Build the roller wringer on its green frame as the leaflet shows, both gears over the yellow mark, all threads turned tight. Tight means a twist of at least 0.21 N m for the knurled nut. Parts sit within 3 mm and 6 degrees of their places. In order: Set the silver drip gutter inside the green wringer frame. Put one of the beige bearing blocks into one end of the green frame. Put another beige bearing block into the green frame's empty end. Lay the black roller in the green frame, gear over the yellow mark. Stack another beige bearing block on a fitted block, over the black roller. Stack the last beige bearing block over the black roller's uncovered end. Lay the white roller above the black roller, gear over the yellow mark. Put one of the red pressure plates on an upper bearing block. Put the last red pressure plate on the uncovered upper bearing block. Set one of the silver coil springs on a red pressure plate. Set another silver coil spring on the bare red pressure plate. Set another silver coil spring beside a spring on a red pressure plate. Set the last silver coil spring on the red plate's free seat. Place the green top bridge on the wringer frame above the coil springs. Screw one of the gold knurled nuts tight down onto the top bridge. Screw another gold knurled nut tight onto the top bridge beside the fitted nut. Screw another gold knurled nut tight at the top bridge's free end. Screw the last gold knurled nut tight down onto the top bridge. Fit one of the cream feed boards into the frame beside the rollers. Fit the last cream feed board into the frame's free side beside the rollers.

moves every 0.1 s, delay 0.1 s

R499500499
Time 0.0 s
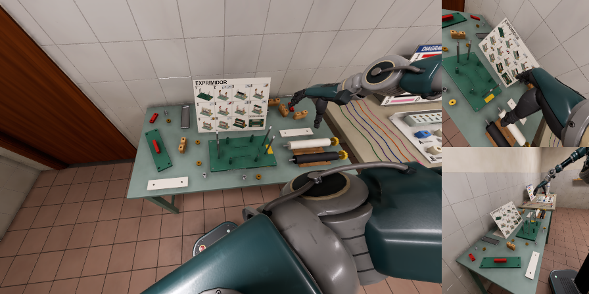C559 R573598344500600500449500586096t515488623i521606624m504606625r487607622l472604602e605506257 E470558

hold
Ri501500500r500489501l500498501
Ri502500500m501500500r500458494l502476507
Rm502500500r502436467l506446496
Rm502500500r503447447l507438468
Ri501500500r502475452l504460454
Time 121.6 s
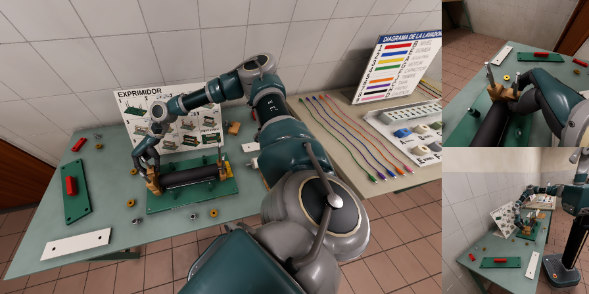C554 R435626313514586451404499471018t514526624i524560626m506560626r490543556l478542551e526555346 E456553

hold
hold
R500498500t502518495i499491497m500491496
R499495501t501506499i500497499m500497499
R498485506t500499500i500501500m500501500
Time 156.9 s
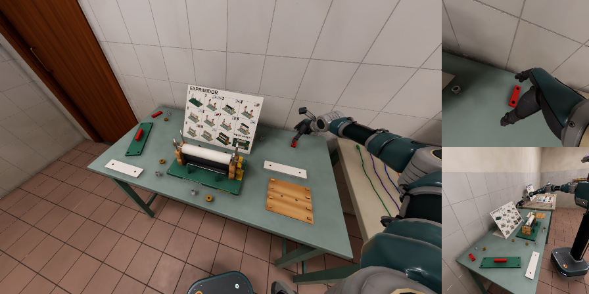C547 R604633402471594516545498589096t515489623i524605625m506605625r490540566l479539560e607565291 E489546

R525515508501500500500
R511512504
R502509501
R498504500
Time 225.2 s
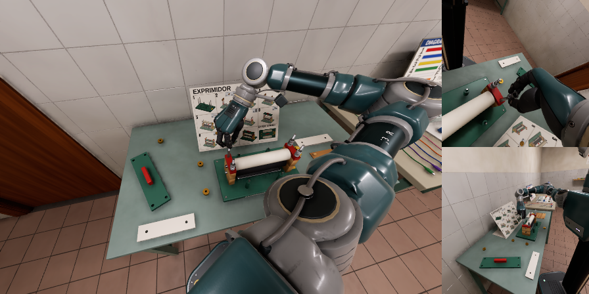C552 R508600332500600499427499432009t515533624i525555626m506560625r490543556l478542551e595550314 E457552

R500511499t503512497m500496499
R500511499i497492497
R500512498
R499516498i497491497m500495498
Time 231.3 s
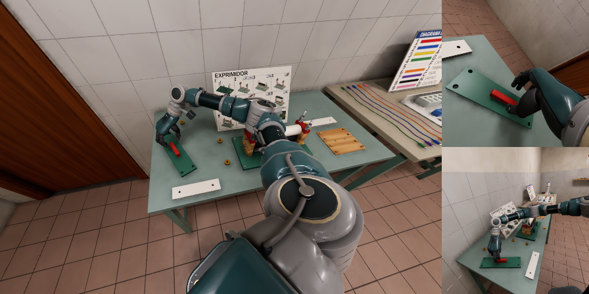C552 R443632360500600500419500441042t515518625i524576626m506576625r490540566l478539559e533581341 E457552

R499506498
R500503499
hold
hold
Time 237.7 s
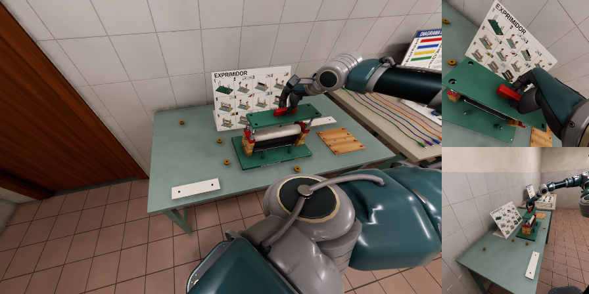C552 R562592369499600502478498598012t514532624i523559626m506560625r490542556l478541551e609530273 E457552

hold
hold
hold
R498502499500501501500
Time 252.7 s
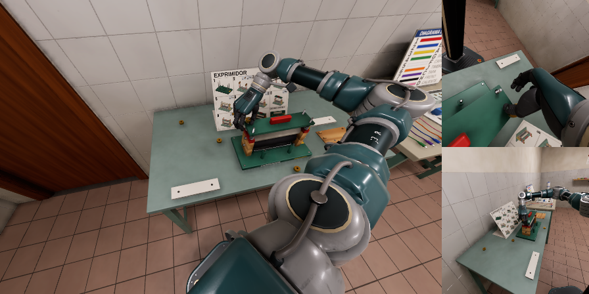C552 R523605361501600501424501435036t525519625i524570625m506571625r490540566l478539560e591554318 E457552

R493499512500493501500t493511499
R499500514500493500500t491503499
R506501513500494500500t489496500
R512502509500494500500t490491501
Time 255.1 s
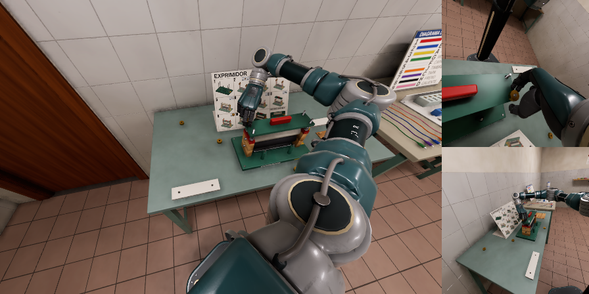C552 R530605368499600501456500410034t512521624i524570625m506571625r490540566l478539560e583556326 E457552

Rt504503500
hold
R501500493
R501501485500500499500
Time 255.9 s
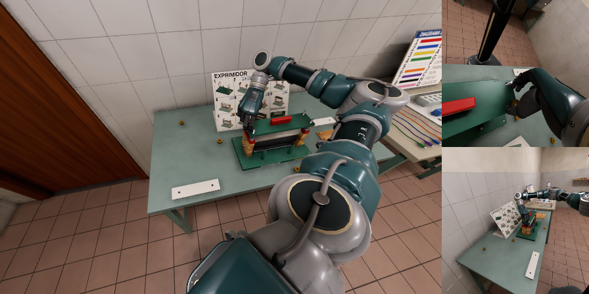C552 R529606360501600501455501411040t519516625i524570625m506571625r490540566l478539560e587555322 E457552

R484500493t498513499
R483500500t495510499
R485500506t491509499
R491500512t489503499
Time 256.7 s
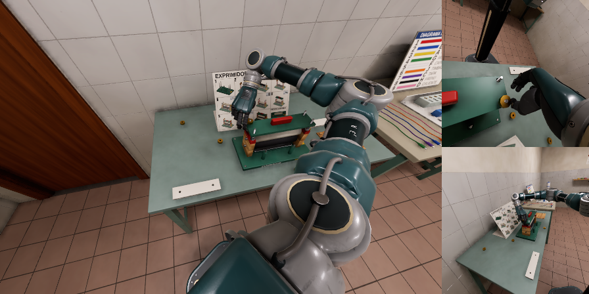C552 R526606365500600500456500410024t509531623i524570625m506571625r490540566l478539560e583557326 E457552

R514500497t503489502
R512499491t506492502
R510499484t510497501
R509499478t511502501
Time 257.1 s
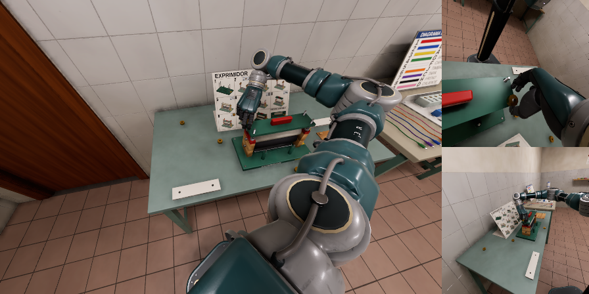C553 R530606363500600501456501410042t508513625i524570625m506571625r490540566l478539560e586556322 E457552

R501499477500500500500t510508500
R487499481t506510499
R478500491t500505499
R476500502t498503500
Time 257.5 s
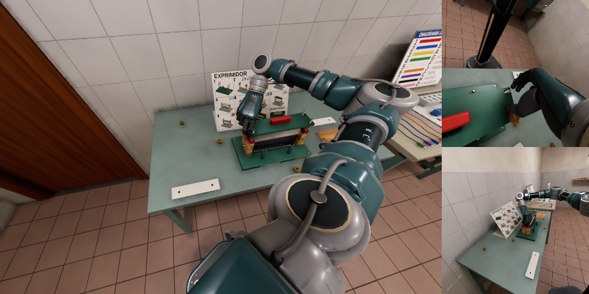C552 R526606357500600501456501410033t518522624i524570625m506571625r490540566l478539560e588555321 E457552

R481500512t497501500
R488499520
R499499522
R509499521
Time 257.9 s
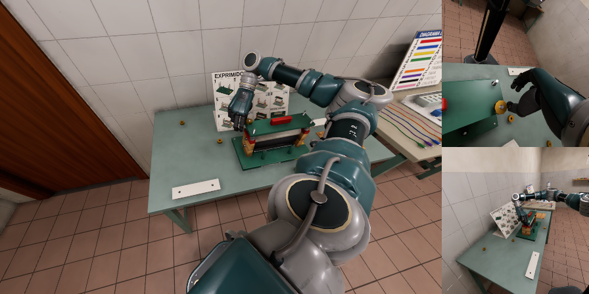C552 R521606364500600500456500410032t515523624i524570625m506571625r490540566l478539560e581557327 E457552

R518499514
R522498505
R519498498
R509498497
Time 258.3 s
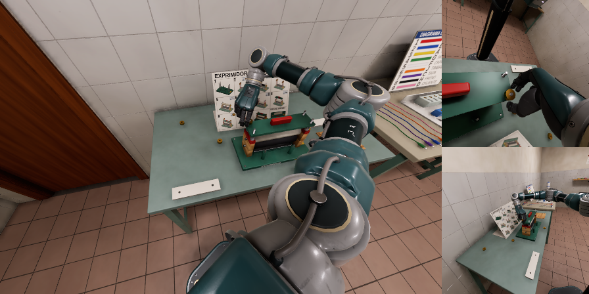C552 R530606368500600501456501410032t515523624i524570625m506571625r490540566l478539560e582557326 E457552

hold
hold
hold
hold
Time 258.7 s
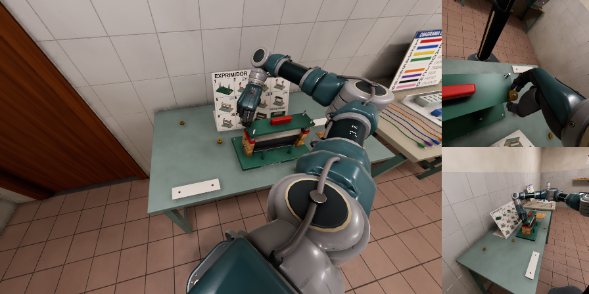C552 R530606368500600501456501410032t515523624i524570625m506571625r490540566l478539560e583557326 E457552

R502500489
R503501480
R505500475
R503499475t500504500
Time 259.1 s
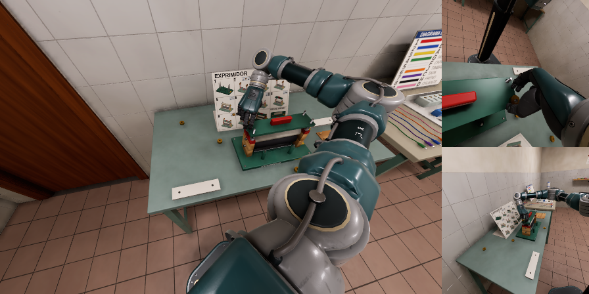C552 R531606361500600501456501410036t516519625i524570625m506571625r490540566l478539560e587555321 E457552

R492499479t500507499
R483500486
R477500497t500501500
R478499507
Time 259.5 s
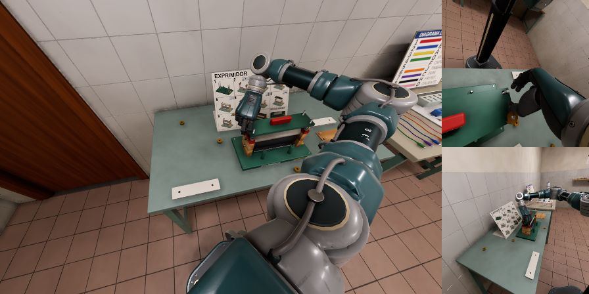C552 R524606357500600501456501410031t515524624i524570625m506571625r490540566l478539560e587555322 E457552

R484499516
R493499522
R505499522
R514499518
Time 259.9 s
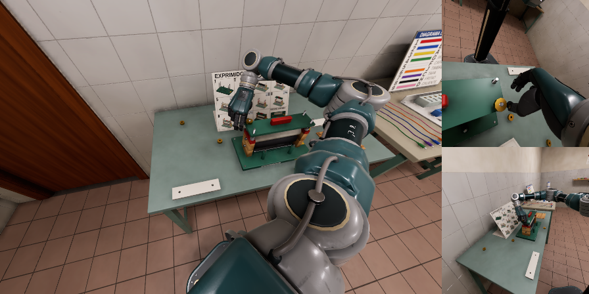C552 R522606365500600500456500410032t515524624i524570625m506571625r490540566l478539560e581558327 E457552

R520499509
R522498501
R514498497
R505499497
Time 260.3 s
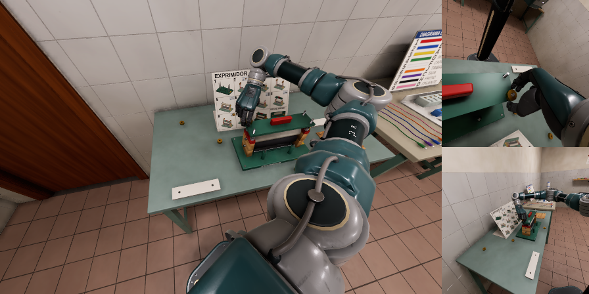C552 R530606368500600501456501410032t515524624i524570625m506571625r490540566l478539560e583557326 E457552

hold
hold
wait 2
R500498498t500505500i500495500m500495500
R499497498
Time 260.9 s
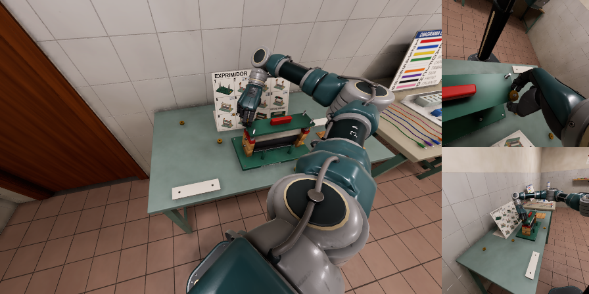C552 R530606368500600501456501410031t515524624i524570625m506571625r490540566l478539560e583557325 E457552

R499498498500500501500t500505500i500495500m500495500
Rt499502500i500495500m500494500
R500500499500500500500t499500500i500495500m500495500
R500500499500503500500i500497500m500499500
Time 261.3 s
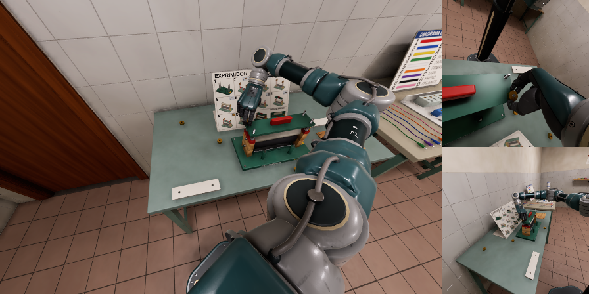C552 R530605368499600500456500410022t515527625i524564626m506564626r490540566l478539560e583557326 E457552

R500500499500521500500t501512497i499496499m500495498r500500499l501500499
R500500499500540500500t502524492i498491496m499491495r500500497l501500497
R501500499500548500500t503529489i497487495m499488494
R500499498500550500500t505529489i497486495m499487494r500500497
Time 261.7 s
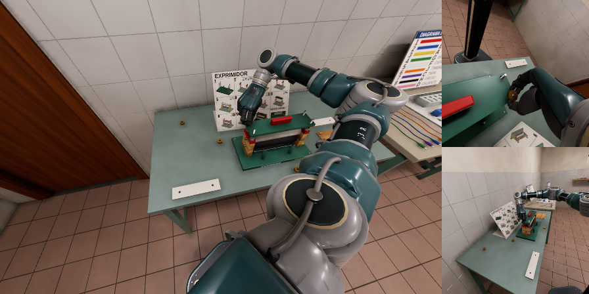C552 R530606368500600500425500434018t514529624i524564625m506562625r490540564l479539558e591553318 E457552

R499499498500551500500i497485495r500500497l501500497e529488463
R499499498501551500500i498485495
R500499498501550500500m500488495r500500497
R500499498501549501500r500501497l500500498
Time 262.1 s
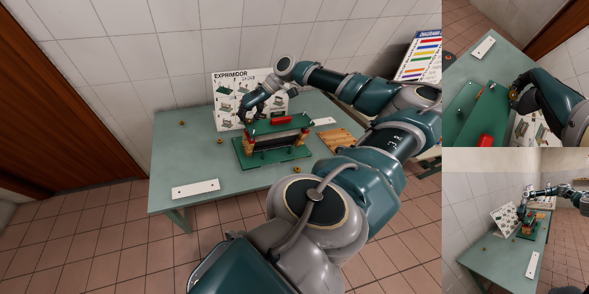C552 R529605368501600500401501512018t514530624i524563625m506562625r490540561l479539555e601547303 E457552

R499499499501544501500
R499499499500539500500
R499499499500536500500t506528489r500501498l500501498e501481490
R499499499501535500500
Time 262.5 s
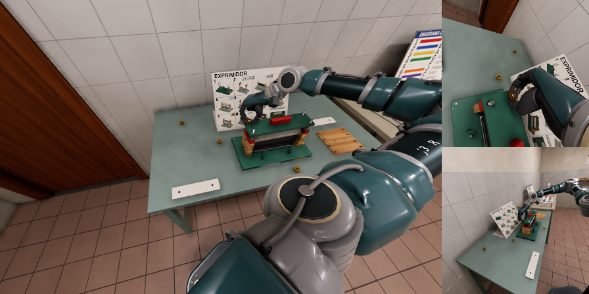C552 R530605368500600500421500562018t514530624i524563625m506562625r490541558l479539553e604538296 E457552

R499499498500534500500e499493499
R499499498500535500500t506528489r499501499l500501499e499504504
R499499499500537500500
R499499499500540500500
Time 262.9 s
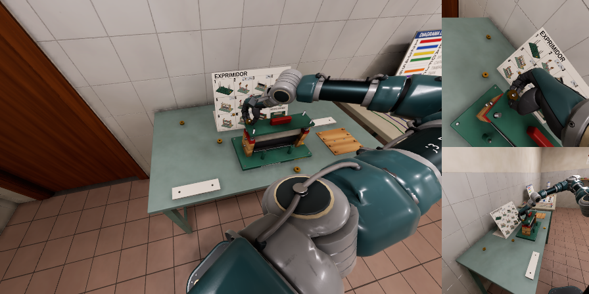C552 R530606368500600500462500592018t514530624i524564625m506562625r490542557l478541551e603538297 E457552

R499499500500542500500
R499499500500542500500
R499499500500542499500
R499499500500542499500t508528489r500501499l500501500
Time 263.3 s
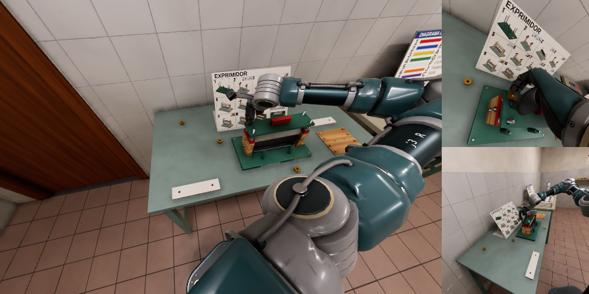C552 R530606368499600500521500598018t513530624i524563625m506562625r489542556l478541551e598545309 E457552

R500499500500542499500
R500499499500532500500t511528489
R500499499499515500500
R500498499499504499500t513529489m499487494
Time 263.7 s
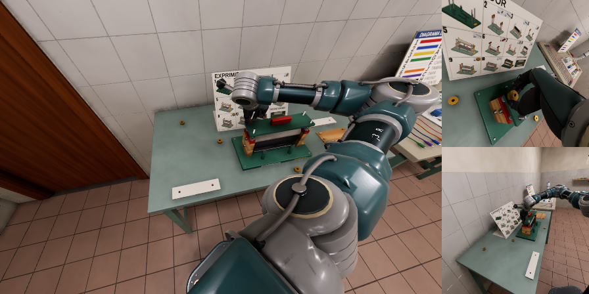C552 R530606368499600501566500575017t510530624i524562625m506563625r490543556l478542551e591552318 E457552

hold
Rt514529489
Rt513527490
Rt507514497i498494498m500494498
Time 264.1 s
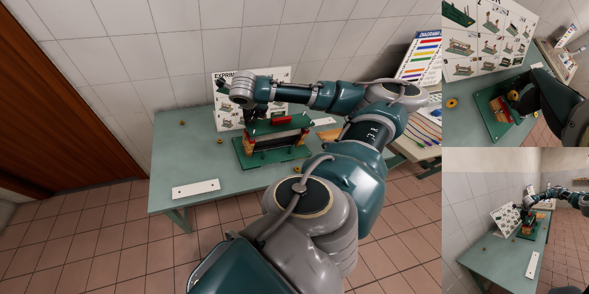C552 R530606368500600501566500575017t511530624i524562625m506563625r490543556l478542551e591552319 E457552

Rt499500500i499500500m501500500
Rt500499500i500501500m500501500
R500498499t500499500i501502500m500502500
R500499499500485500500t501499500i501502500m499502500
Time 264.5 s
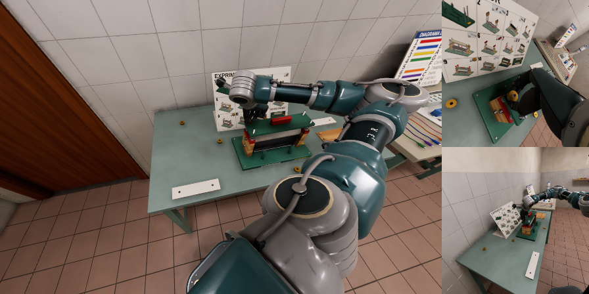C552 R530605368500600501567500575021t510527624i524563625m507564625r490543556l478542551e590552319 E457552

R500500499499462501500t501498500i500504500m500504500e523478469
R501500498499447500500t503495500i500506500m500506500r500499502l500500502
R501499497500442500500t504496500i499505500r500498506l501498505
R500499498501447501500t504498500r500498504l501497505
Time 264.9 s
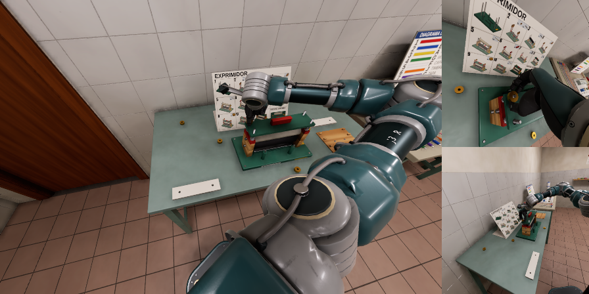C552 R530605369500600499515501599030t511523624i525568625m506569625r490543557l478542552e601542304 E457552

R499499499501456501500t503501500r500498507l501498505
R499500499500462501500l500500503
R500500499500464501500r500499504l500500503
R500499499500466501500r500500502
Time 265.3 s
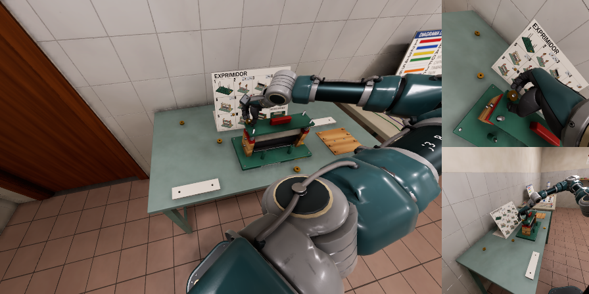C552 R529605368500600499452501588032t515523624i524570625m506571625r490540564l478540558e603535295 E457552

R500499499500468500500l501500501
R499500499501468500500l501500501
R499500499501464500500
R499499499500460500500
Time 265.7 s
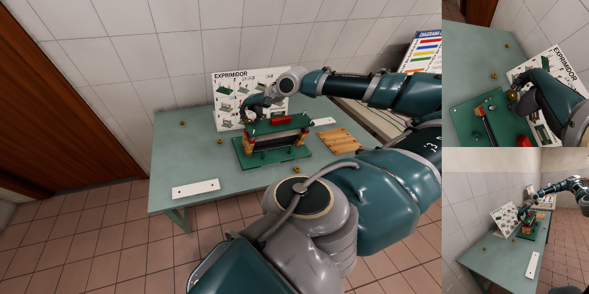C552 R530605368500600500413500549032t515523624i524570625m506571625r490540566l479539559e604540297 E457552

R498499499500460501500
R498499498500474501500
R499500498500490500500
hold
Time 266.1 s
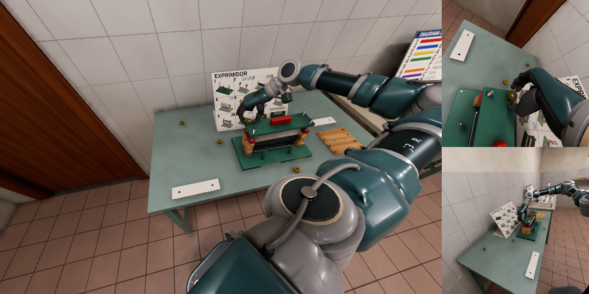C552 R530605368499600500401499513032t515523624i524570625m506571625r490540566l479539559e602546302 E457552

hold
hold
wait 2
R499500500
hold
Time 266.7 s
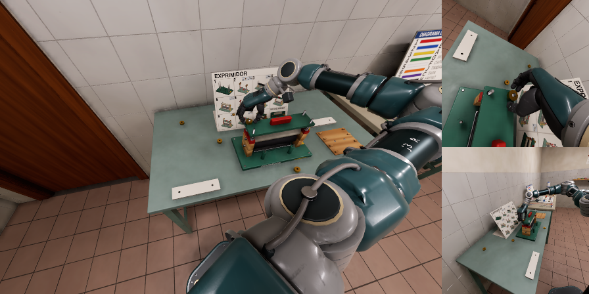C552 R530605368499600500401499512032t515523624i524570625m506571625r490540566l479539559e601546303 E457552

hold
hold
R500498497t500505500i500496500m500495500
hold
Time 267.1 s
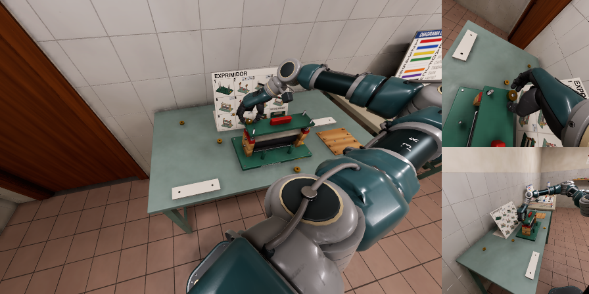C552 R530605368500600500401500512030t515524624i524569625m506570625r490540566l479539559e601546303 E457552

R499499497501500500500t500505500i500496500m500495500
R499500498t500505500i500495500m500495500
Rt500499500m500495500
R499500499500503500500t500499500i500495500m500499500
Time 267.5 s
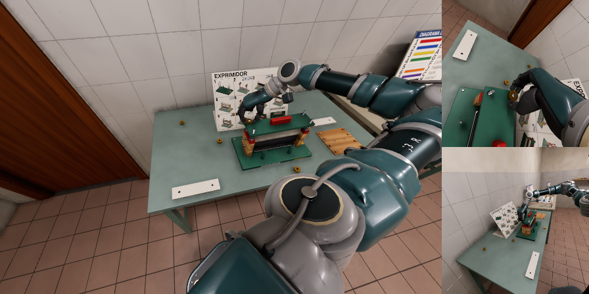C552 R529605368499600501401499512022t515527625i524564625m506565626r490540566l479539559e602546302 E457552

R500500499500519500500t501507498i499498499m500497498
R501500499500535499500t502520495i499494498m500493497r500500498l500500498
R501499499500539500500t503529490i498490496m499488495r500500497
R500499500501536500500t504528489i498487495m499486494l501500497
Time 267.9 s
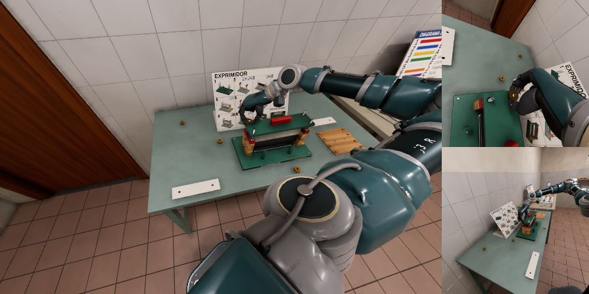C552 R530606368500600500414500551019t512530624i525564625m506564625r490540564l479539558e603539297 E457552

R500499500501530500500t507528489i497486495m499485493r500500497e495471494
R499498500500517501500t509524491i497487495m500487494r500500497l501501498
R499498500t511526490i497486496m499485494l501500498
Rt513527489i497487495r500500497l500500498
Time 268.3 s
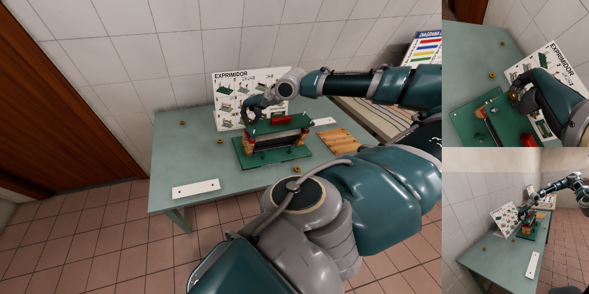C552 R530606368499600500431499572017t509531623i525562625m507564625r490540561l479540555e602531295 E457552

Rt513528489l500500498
R499499500500504500500t513528489r500501497l500500498
R499499500500512500500
R499500500500517500500t514528489m500487494r500501498l500501498
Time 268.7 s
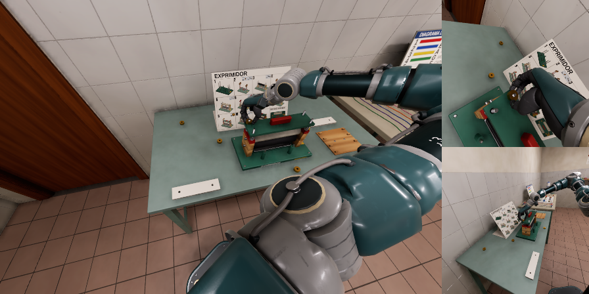C552 R529606368499600500436499577016t509531624i525562625m505563625r490540558l479540553e602530296 E457552

R499500500500512500500
Rt515529488i497487495r500501499
hold
hold
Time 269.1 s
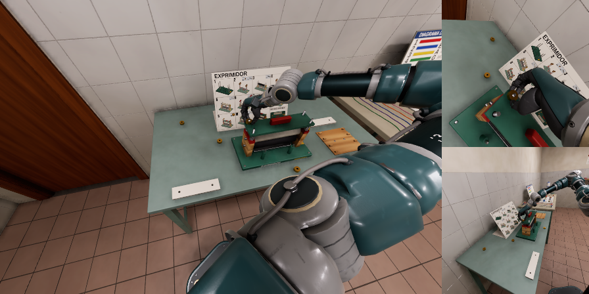C552 R529606368499600500444499583017t509531624i525562625m506563625r490541557l478541552e601529296 E457552

R500500500500511500500t516529488r499501499l500501499
R500500500500519500500
R498500499500514500500t517529488i496485495r500501499
R497500499500506500500
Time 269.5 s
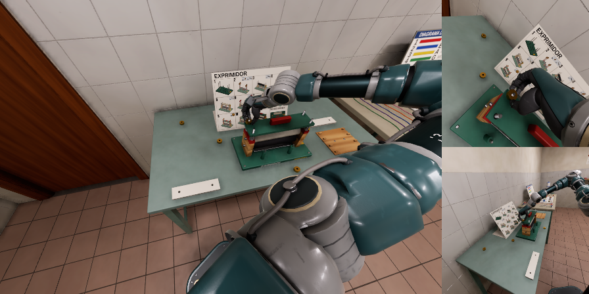C552 R530606368499600501458499591015t510531623i525563625m506560624r490542556l478542551e601529296 E457552

hold
Rt517529488i496483494m500491496r500501500
R497500499500502500500
R497500499500510500500
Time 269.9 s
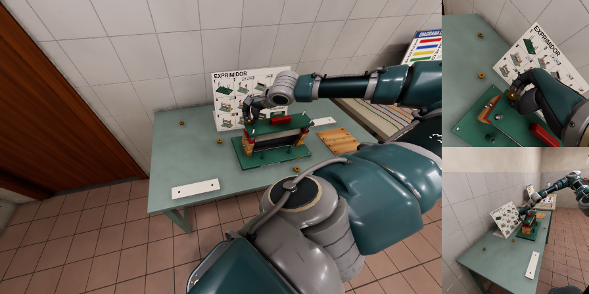C552 R530606368499600501460499592015t510531624i525563625m506560624r490543556l478542551e601529296 E457552

R498500499500518500500t519529487
R497499499500514500500
hold
R497500500
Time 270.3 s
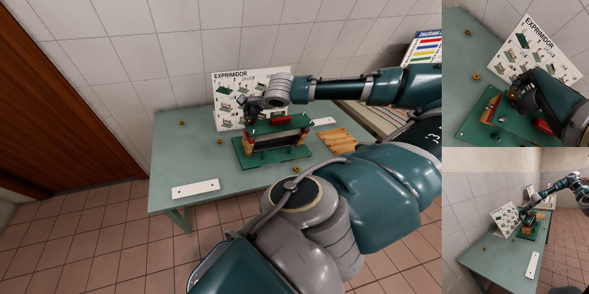C552 R530606368499600501475499597016t510531624i525564625m506560624r490543556l478542551e600531298 E457552

Ri496482493
R497500500499503500500
R497500500499511500500
R497500499500518500500
R497500500500514500500
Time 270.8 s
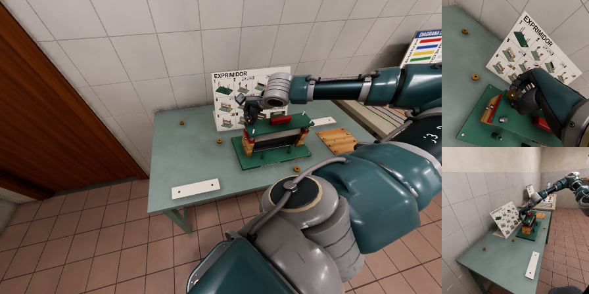C552 R530606368499600501485499599016t510531624i525563625m506560624r490543556l478542551e600532300 E457552

hold
hold
Ri497481492m500498499
R493500499500502500500
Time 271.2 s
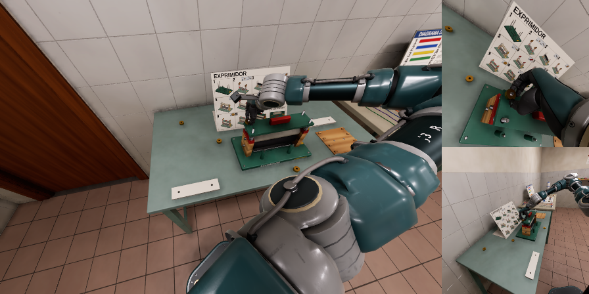C552 R530606369499600501493499600013t513531624i524564625m506555622r490543556l478542551e599533301 E457552

R493500499500510500500
R493500499500517500500
R493500500500513501500
R493499500
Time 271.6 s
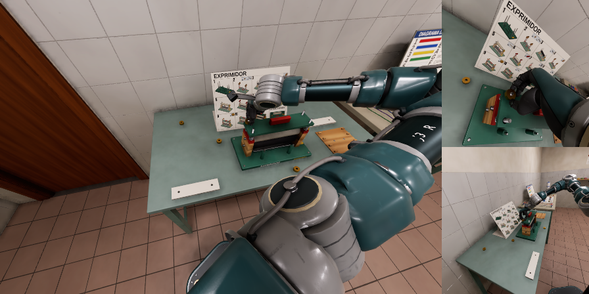C552 R530606368500600501510499599012t511532623i524563625m506556622r490543556l478542551e598535304 E457552

hold
hold
R493499500499510500500m500499500
R493499500499518500500
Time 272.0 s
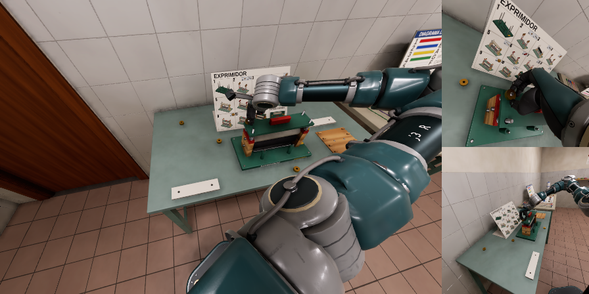C552 R530606368500600501512499599012t511532623i524563625m506556622r490543556l478542551e597537305 E457552

R493500500500514501500
R493499500t508528489i498484495m500492496
hold
hold
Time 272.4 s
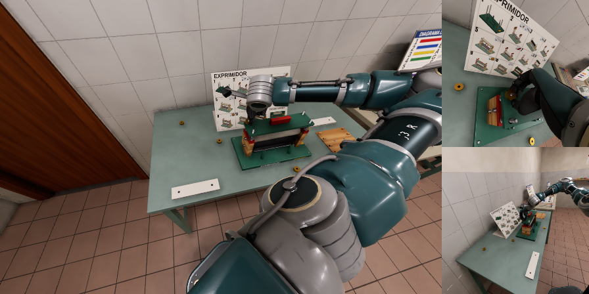C552 R530606368499600501528499596009t507535622i525563625m506555622r490543556l478542551e596539308 E457552

Rt512523491
R493498500t511514496i497490497m500498499r500499502l500499501
Rt509498501i498500500m500508502r500499504l501498505
R493498500499496500500t507487503i499507501m500515503r500496507l501497506
R494500500499481500500t508485503i500508500m500516503r500498508l501498507
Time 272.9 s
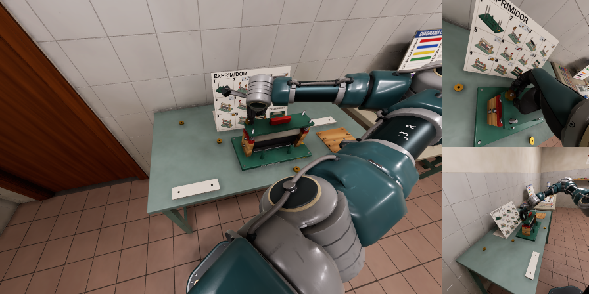C552 R530606368500600501528499596009t505536622i524563625m506558623r490542559l478540553e596539308 E457552

R495501499499466500500t510486502i500508499
R498501498500459500500t511492501i500503500m500503500
R500501498500458500500t504498500
R501501498500462500500t501502500l500500501
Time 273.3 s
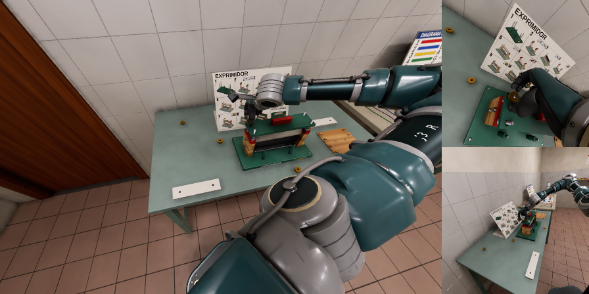C552 R529606368500600500480500598036t516520624i524571625m506571625r490540565l479539559e600530298 E457552

R501500498500468500500t498503500
R500499499500473500500
R499499500501484501500
R499500499501494501500
